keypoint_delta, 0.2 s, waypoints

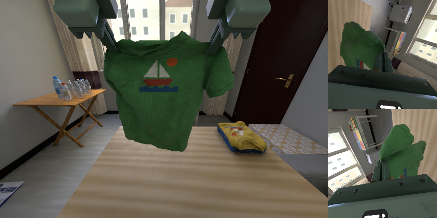R 123 -31 317, -1 63 78, 0 78 -63, 3. L -131 -33 319, 0 62 79, 0 -79 62, 4. Base. Head 0 24. Camera 447, 0 41 91, 100 0 0

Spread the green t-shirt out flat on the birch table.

R500500501500504496500497502 L500500500499504498499497504 B491543501 E500501
